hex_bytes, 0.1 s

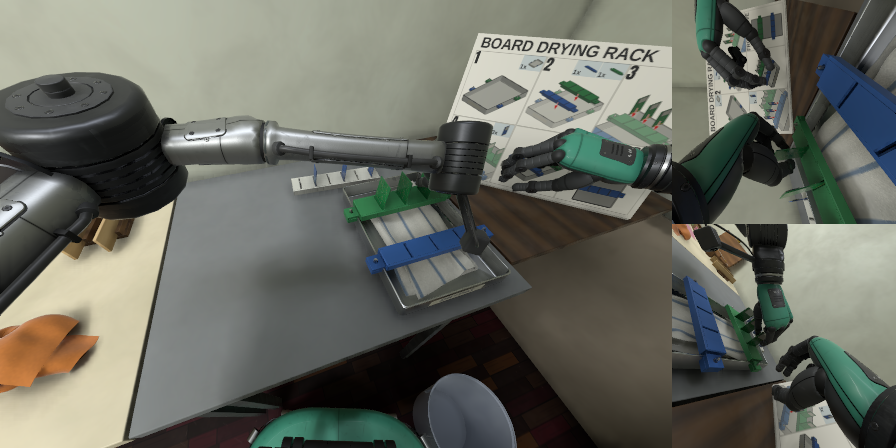R 326 263 329, -38 79 48, -77 -56 31, 20, tips 15 29 124, 23 64 125, 6 64 125, -10 40 66, -21 39 59. L 182 287 360, -24 73 64, -93 2 -37, 4, tips 15 -32 124, 16 -59 125, 7 -43 68, -10 -41 59, -22 -40 54. Base. Head 1 32. Camera 369, -1 76 65, 100 1 0

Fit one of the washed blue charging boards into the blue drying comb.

800800800800800800CA2800800800800800800800800800800800800800800800800800800800800800EB77F98338007F77D180F8007F4805800800800800800800800800800800800
